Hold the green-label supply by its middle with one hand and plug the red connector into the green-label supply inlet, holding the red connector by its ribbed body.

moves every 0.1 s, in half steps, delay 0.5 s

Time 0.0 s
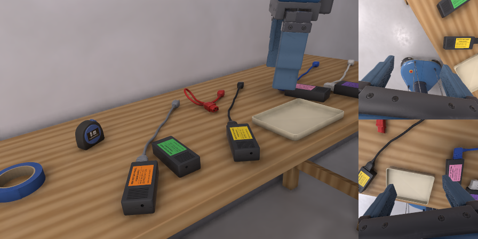C525 R567544460489599499561508579094e644505427 L532533353489599504519498598094e609501326

hold
B501501500
B505502501
B509504503
B513506504
B518508504
B522510505
B525511507
B528512508
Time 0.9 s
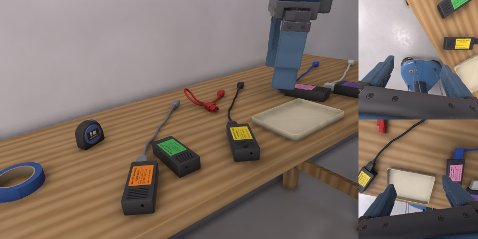C525 R566544459488599499560508579094e642505426 L530532352489599504519498598094e607501326

B531514508
B533515509
B535516510
B536516510
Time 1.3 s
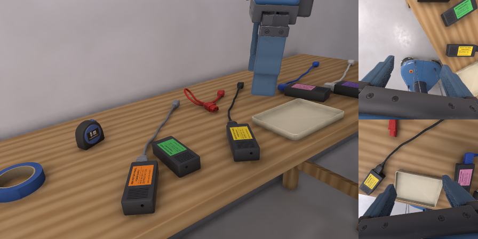C525 R556544455489599498559508580094e634505424 L522532347489599504518498598094e601501323

B537517509
B537517509
B536517510
B535515510
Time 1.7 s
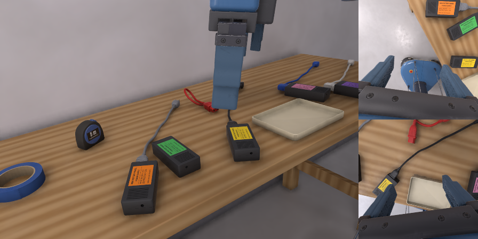C525 R539544448489599498557508582094e619505419 L508532339489599504515498599094e588501317

B533515509
B531514508
B528513507
B526511507
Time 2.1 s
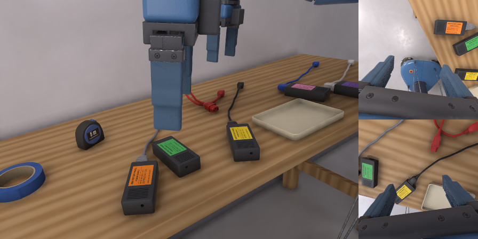C525 R519544439489599498555508583094e600505412 L491533329489599503512498599094e573501310

B522510506
B518508505
B514506504
B510504503
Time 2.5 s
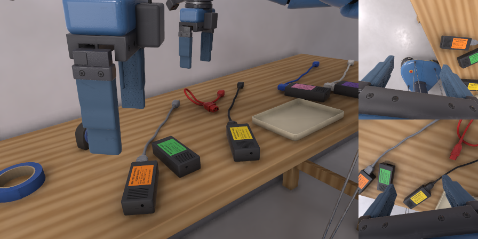C525 R502544430489599498552508585094e584505406 L477533320489599503509498600094e559501302

B505502501
hold
hold
hold
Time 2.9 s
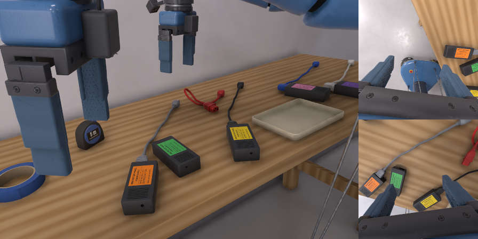C525 R491544424489599497551508586094e572505401 L469533314489599503508498600094e550501297

hold
hold
hold
R503502508498516498460 L503506512504490500488
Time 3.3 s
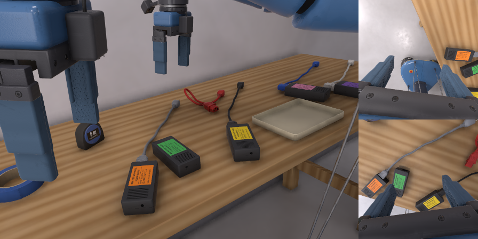C525 R489544423489599497551508586094e569505400 L467533313489599503507498600094e547501296

R509504515494536497460 L508510527508478501500
R512508523489552493460 L513514539510470501500
R514510527489560491460 L514516547512464501500
R515510529489564491500 L514518551514460501500
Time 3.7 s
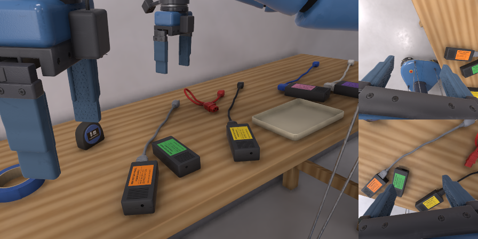C525 R490544423489599497551508586094e569505400 L467533313489599503507498600094e547501296

R514510527491566491500 L514520551516460501500
R514510527491566489500 L512520549516462501500
R514508527491566487500 L514518549516462499500
R513508529493566487500 L514518549518460498500
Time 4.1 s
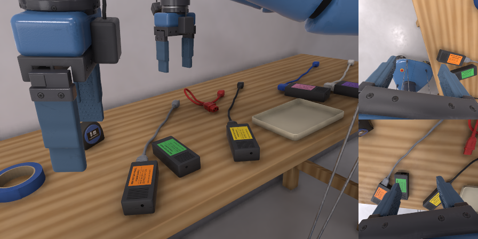C525 R491546427492600495574510566064e568505400 L469535319487599507489492599082e549502296

R513510529495566486500 L514518549518460496500
R515510529495566486500 L514520549518462496500
R515510529495564486500 L514520549516462497500
R514510527495564484500 L514520549518462494500
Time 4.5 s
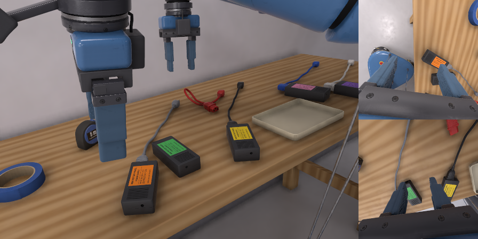C525 R494548433496599490598506521046e567505402 L472540331484598514460481590082e554503297

R514510527497566484500 L514518549518462494500
R513510529497566484500 L514518549518462494500
R514510527496564482500 L514518549519464492500
R514510527498564480500 L514518549519464492500
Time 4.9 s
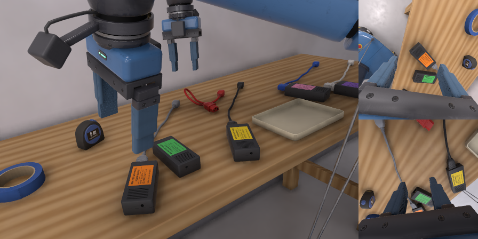C525 R498551441501599486593494465046e563504405 L475545343480596521432471568082e558504298

R515512529500564480500 L514518549519464492500
R515512529500564482500 L514518549519464490500
R513512529500564480500 L514518549519464490500
R512512527500564478500 L512518549519464490500
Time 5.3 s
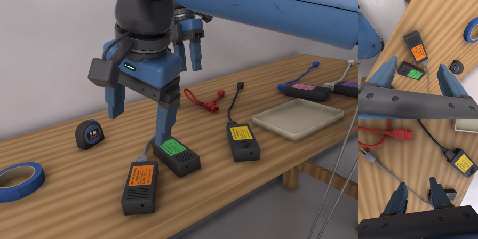C525 R500553446504598482568484429046e561504408 L477548353478594527417467544082e560504298

R514512527502564478500 L514518547521464488500
R515514529504564478500 L514518549521464488500
R513516529504564478500 L514518549521466488500
R514516527504562478500 L514516549521466488500
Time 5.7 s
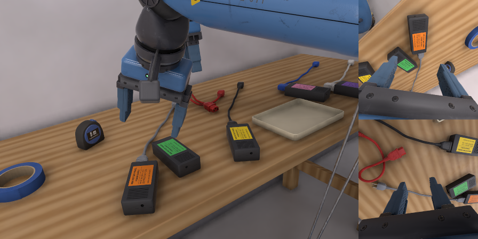C525 R503555452509597478523476406046e558503412 L480553364475591534406469515082e561504299

R515516529504562476500 L514518547521466486500
R515516529506562475500 L514518549521466484500
R512516527506560475500 L514516547521468486500
R510514521506548479500 L511514539517474488500
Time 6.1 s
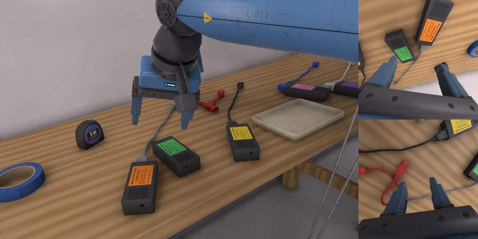C525 R506559459514595474471478407046e555501417 L483557375472587541404477484082e561504300

R507508515505534486500 L508510525513482491500
R505504508503518492500 L505504512508492495500
R502500502502506498500
hold
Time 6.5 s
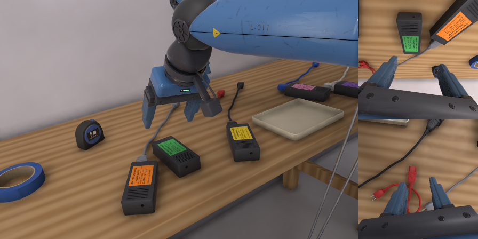C525 R509562465518594470429491431046e552499423 L486561386470583547410492456082e561503302

hold
L500500500
R500510500e500510500 L500510502e500510500
R500524500e500524500 L500524502e500524500
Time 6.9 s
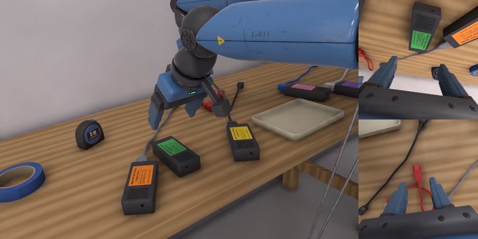C525 R510564468520593468415500448046e550497426 L487563391468581550416500446082e560503304

R500532500e500534500 L500530500e500534500
R500526500e500530500 L498526500e500530500
R500514500e500516500 L500514498e500516500
hold
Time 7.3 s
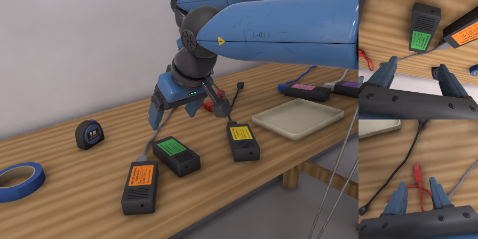C525 R510564468519593468415500448046e550497426 L487563390468581550416500446082e560503304

hold
hold
hold
R507536493 L493536515500500500490
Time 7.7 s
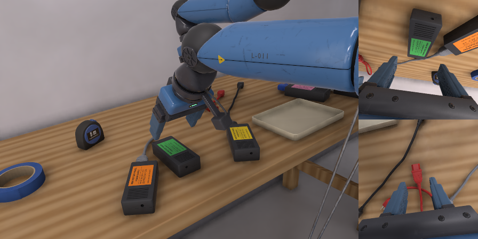C525 R510571468520593468415500448046e550503426 L487569391469581550416500446082e560509304

R513570489498500500500 L486570527500502500500
R511572489 L488570523
R505558494 L493558515
R505542494 L495544508
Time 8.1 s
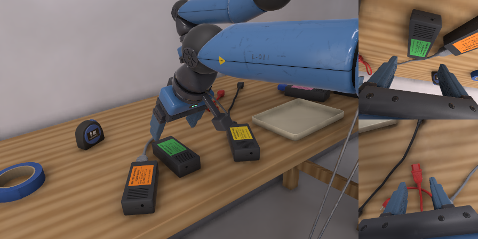C525 R510571468519593468415500448046e550504426 L487569390468581550416500446082e560510304

R504528496 L498530504
R502514498 L500516500
hold
hold
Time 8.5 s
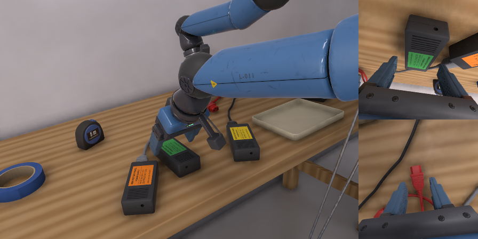C525 R512584466520592467415500448046e550503427 L485582395469581550415500447082e555508310

hold
hold
hold
R500500500500500500460 L500500500500500500460
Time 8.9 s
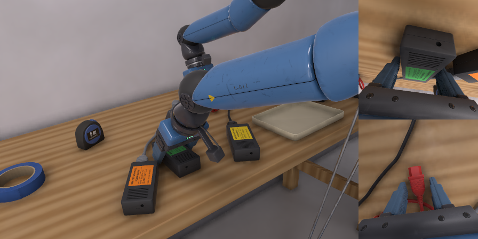C525 R513589465519593467415500448046e549503428 L485588396469581550415500447072e552506313

R500500500500500500460 L500500500500500500460
R500498500500500500460 L500498500500500500460
hold
R500500498500500500462 L500500500500500500460
L500500500500500500490
L500500500500500500490
L500500500500500500490
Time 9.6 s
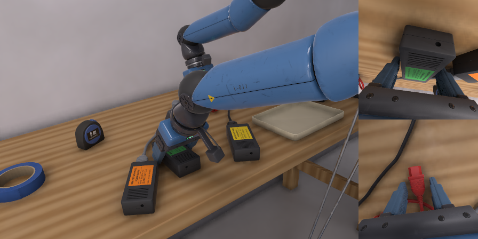C525 R513589465519593468415500448046e549503428 L485588396469581550415500447072e552506313

hold
hold
hold
hold
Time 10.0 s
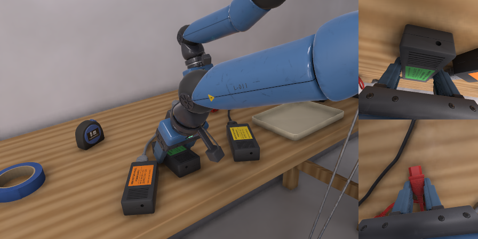C525 R513589465519593467415500448025e549503428 L485588396469581550415500447062e552506313

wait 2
R500494498 L502500500
R496484494 L504500500
R487468489 L508500499
R481450484 L512500497
R474432476 L514500497
R465420469 L514500497
R454424456 L514500499
R439440445 L514500499
R428460436 L512500499
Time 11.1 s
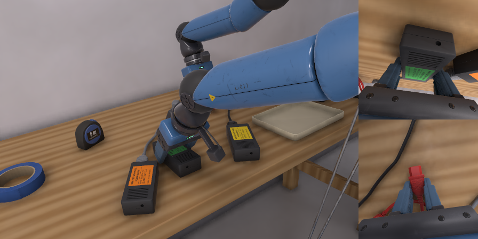C525 R512585464519593468415500448025e550504426 L485588396469581550415500447062e553506313

R422480430 L508500499
R420498429 L506500499
R419510427498500500500
R425520426
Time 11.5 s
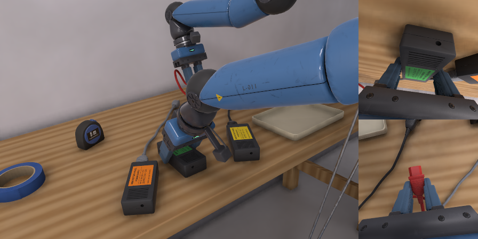C525 R504570457519593468415500448025e550505421 L488588395469581550415500447062e555507311

R433534425
R454552434500500500500
R483570445
R506574457
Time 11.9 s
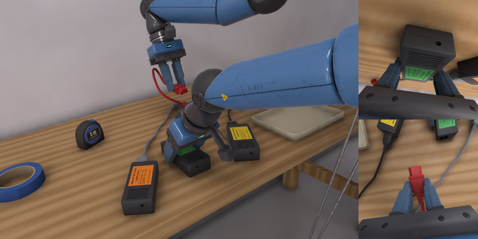C525 R488565442520593468415500448025e543504418 L490588395469581550415500447062e556508310

R515564467
R514546475
R511528485
R507514491
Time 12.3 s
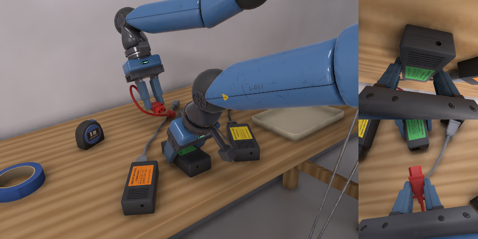C525 R474572425521592468415501447025e534501415 L490588395469581550415500447062e556508310

R504506496
hold
hold
R510502499495500506500
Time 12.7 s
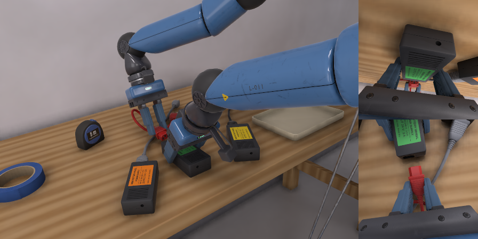C525 R476586417521592467415501447025e533501412 L490588395469581550415500447062e556508310

R520502496491500513500
R520502494493502511500
R515500493495502506500 L500500500
R507498493
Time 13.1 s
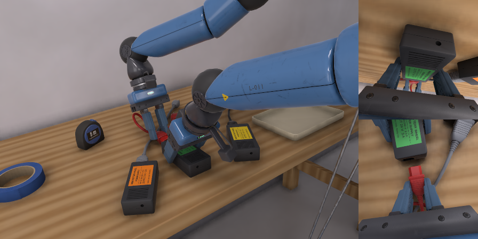C525 R477588416520592468415500447025e534501412 L490588395469581550415500447062e556508310

R505500494
R503500492
R505500492
R507500489
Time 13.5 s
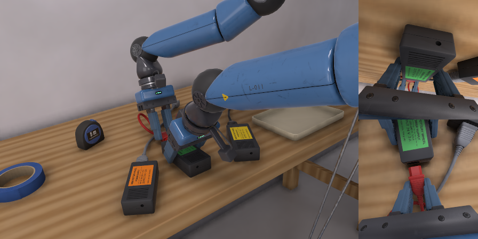C525 R480588416514592463415492448025e541504411 L490588395469581550415500447062e556508310

R509500485 L498502502
R509502485 L497502506
R513502483496498498500 L493504511
R512504479 L491504515
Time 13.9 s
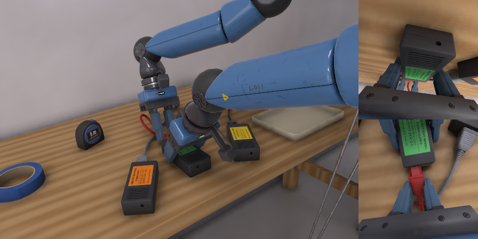C525 R481588414513592462415491448025e543505410 L490588395469581550415500447062e556508310

R514504477 L489506517
R518506474494500495500 L488506521
R520506470 L486506523
R518506472
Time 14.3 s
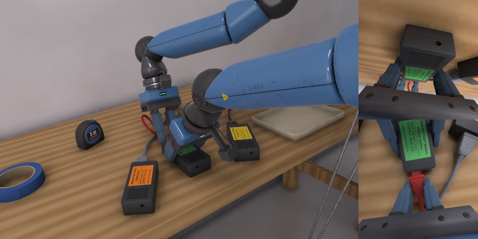C525 R482588412512592463415491448025e545506409 L490588395469581550415500447062e556508311

hold
hold
R509504487 L493502513
R505504494496500496500 L495502508
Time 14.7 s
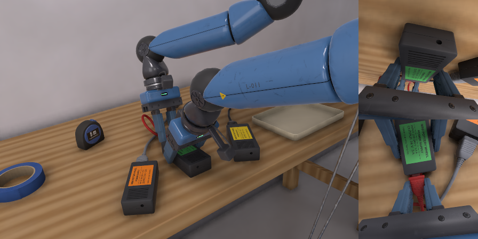C525 R483588411512592464415491448026e547507408 L490589396470582549415500448062e555507312

R502502500498500498500 L498502502
R498502504 L502500498
R499502506 L502500496
hold
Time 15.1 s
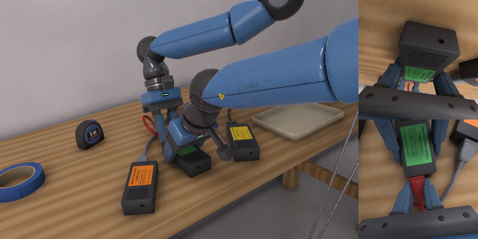C525 R484588410512592463415491448025e548507407 L490589396470582549415500447062e554507312

R498500504 L500500498
R500500502
L500500500
hold
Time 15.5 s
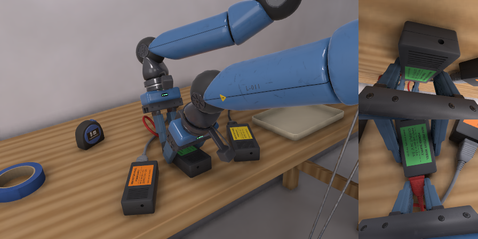C525 R484588410514591462415491448025e547507408 L490589396469581550415500447062e555507312

hold
R500502502502500500524 L500500500500500500524
hold
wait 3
R500498498
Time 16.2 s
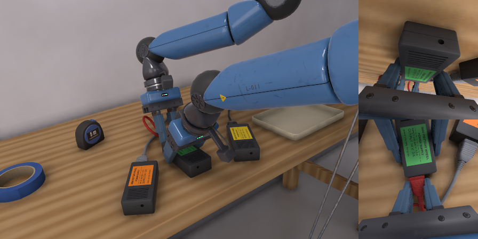C525 R484588410514591462415491448025e547507408 L490589396469581550415500447062e555507312

hold
hold
R500500500
hold
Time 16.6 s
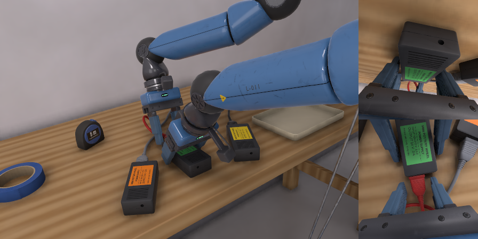C525 R484588411514592462415491448049e547507408 L490589396469581550415500447079e555507312

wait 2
R500482502 L502484496
R499454508 L503454492
R495434514 L509434485
R494430521 L512430479
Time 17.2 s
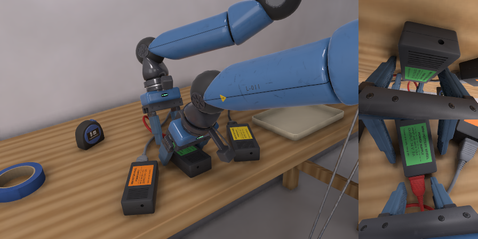C525 R484588410514592463415492448049e547507408 L490589396469581550415500447086e555507312

R492432527 L516434475
R489436533 L518436472
R488452527 L514452477
R495478512 L507480489
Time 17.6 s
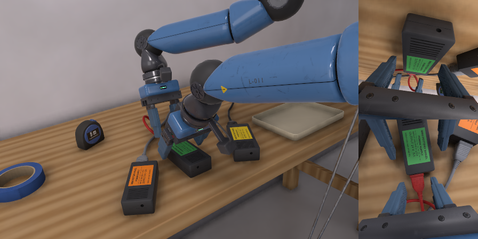C525 R483582412513592463415491448049e548507407 L490582395469581550415500447086e557508309

L502498498
R500500500
hold
hold
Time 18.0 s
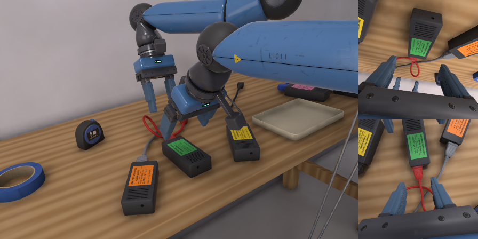C525 R481567418513592463415491448049e547507409 L494568389469581550415500447086e564510301

hold
hold
hold
hold
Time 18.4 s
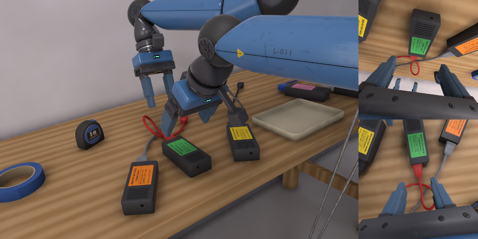C525 R481566419514592463415491448049e546507410 L494566389469581550415500447086e565511300

hold
hold
hold
hold
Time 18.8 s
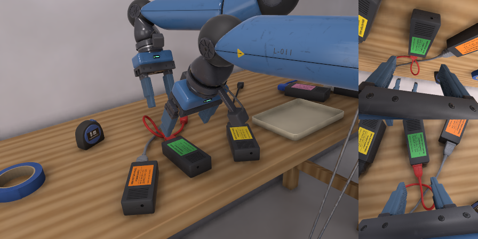C525 R481566418514592463415492448049e546507410 L494566389469581550415500447086e565511300

done
